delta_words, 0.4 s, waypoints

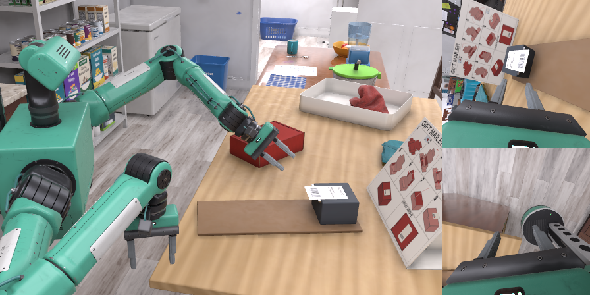R -139 675 874, -1 100 0, -98 -1 -21, 72. L 205 679 1365, 78 57 -25, -61 79 -9, 41. Base. Camera 838, 1 42 91, 100 -1 0

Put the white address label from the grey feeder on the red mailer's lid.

R right 0 L right 19 up 7 near 30 tipaway 6 ccw 7 tipright 15 close 8 B500500500
